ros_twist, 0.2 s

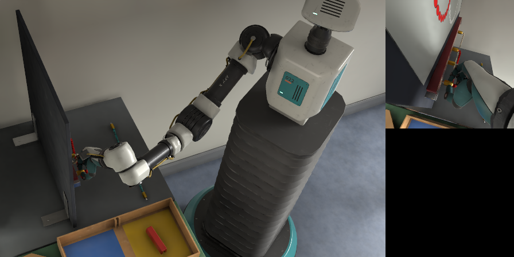R 602 -423 208, 41 -18 -90, -56 -83 -9, 2, tips 17 34 106, 20 56 108, 7 45 62, -10 43 56, -22 41 51. Base. Camera 1318 264 1681, -58 -27 -77, -56 82 13

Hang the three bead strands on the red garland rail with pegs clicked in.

twist: {linear: {x: 0.002, y: 0.001, z: 0.003}, angular: {x: 0.00, y: 0.00, z: 0.00}}
gripper: {position: 0.000}
thumb: {thumb_x: 0.000, thumb_y: 0.000, thumb_z: 0.000}
index: {index_x: 0.000, index_y: 0.000, index_z: 0.000}
middle: {middle_x: 0.000, middle_y: 0.000, middle_z: 0.000}
ring: {ring_x: 0.000, ring_y: 0.000, ring_z: 0.000}
little: {little_x: 0.000, little_y: 0.000, little_z: 0.000}
cmd_vel: {linear: {x: 0.000, y: 0.000}, angular: {z: 0.00}}
